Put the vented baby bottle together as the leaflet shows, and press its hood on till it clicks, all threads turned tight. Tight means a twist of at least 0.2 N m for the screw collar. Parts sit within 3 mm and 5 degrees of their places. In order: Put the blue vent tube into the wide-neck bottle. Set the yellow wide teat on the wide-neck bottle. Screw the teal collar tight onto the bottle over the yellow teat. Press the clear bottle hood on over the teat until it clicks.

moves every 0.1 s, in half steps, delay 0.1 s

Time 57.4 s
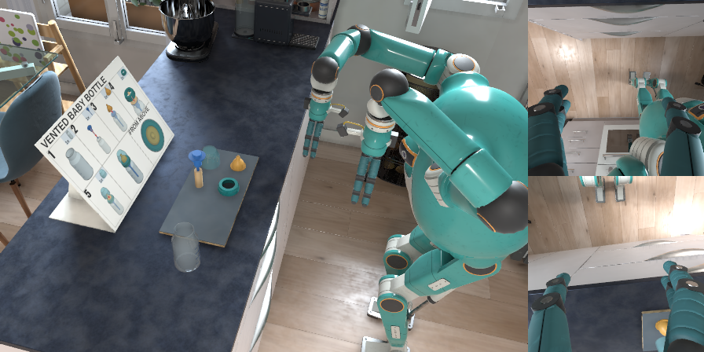C544 R547730532501600500468500405126t500425646i512574647m488574647e581682598 L564685445500600501531499595126t500575645i512426647m488426647e609650390

hold
R508494498
R517482496
R527470493
R535464491
R535466491
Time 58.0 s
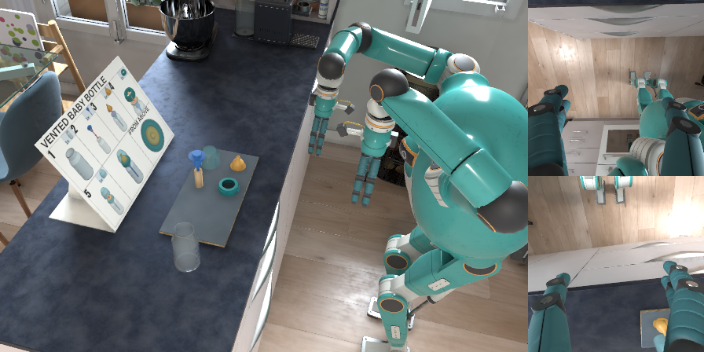C544 R551726531501600500468500405126t500425646i512574647m488574647e581680598 L564685445500600501531499595126t500575645i512426647m488426647e609650390

R526474496
R514486499
R506496499
hold
hold
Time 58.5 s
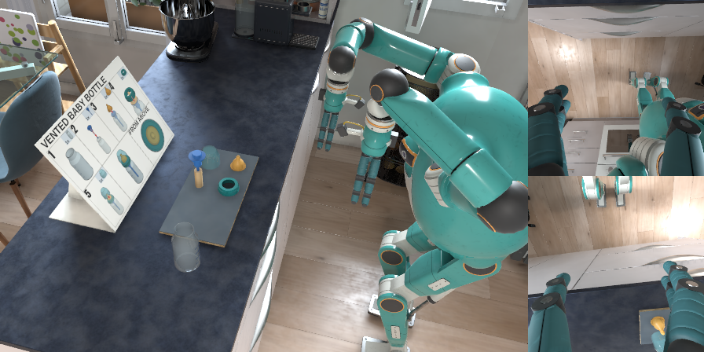C544 R556721530501600500468500405126t500425646i512574647m488574647e582677598 L564685445500600501531499595126t500575645i512426647m488426647e609650390

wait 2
B501503500
B502506500
B503509500
B504511500
B504514500
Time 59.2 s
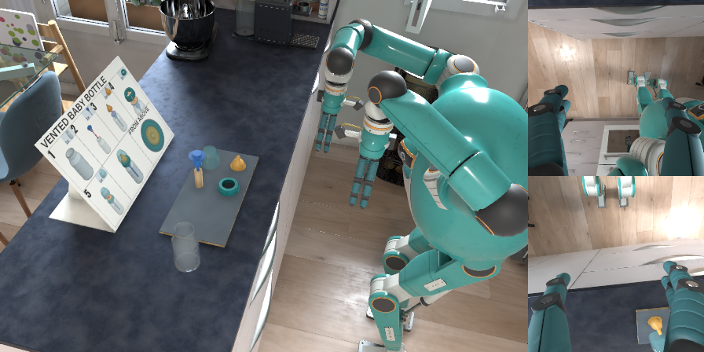C544 R554721527501600500468500405126t500425646i512574647m488574647e580677596 L562685442500600501531499595126t500575645i512426647m488426647e607650388

B505517500
B506519500
B507521499
R498500500 B508523499
B508526500
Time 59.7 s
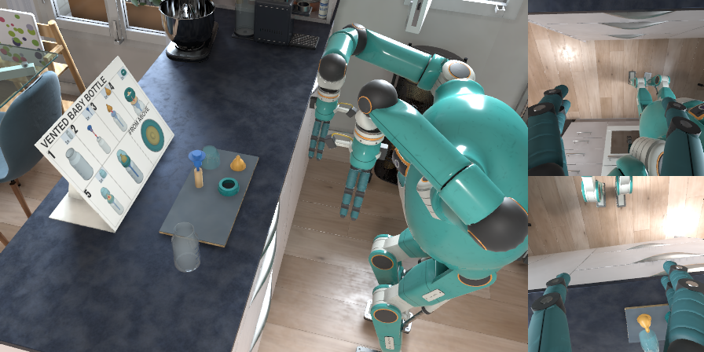C544 R548721519501600500468500405126t500425646i512574647m488574647e575677588 L555685434500600501531499595126t500575645i512426647m488426647e602650380

B509528500
B510530500
B510531500
B511533500
B511534499
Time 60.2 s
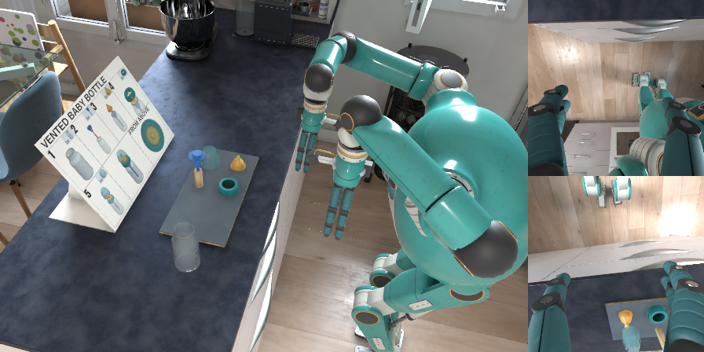C544 R538721505501600500468500405126t500425646i512574647m488574647e565677575 L545685420500600501531500595126t500575645i512426647m488426647e592650367

B511536499
B512537500
B512538500
B512538500
B512538499
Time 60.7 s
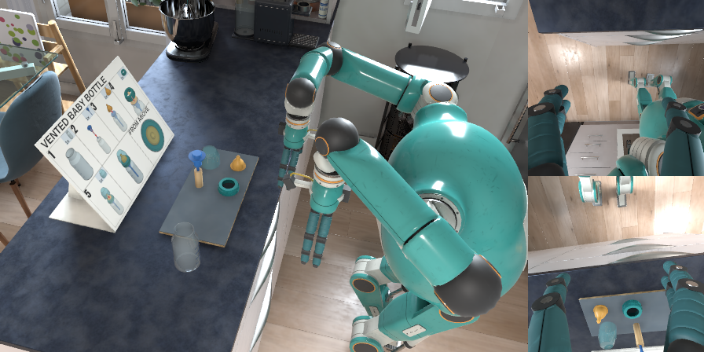C544 R525721488501600500468500405126t500425646i512574647m488574647e553677558 L533685403500600501531499595126t500575645i512426647m488426647e579650350

B513539499
B513539500
B513539500
B512539499
B512538499
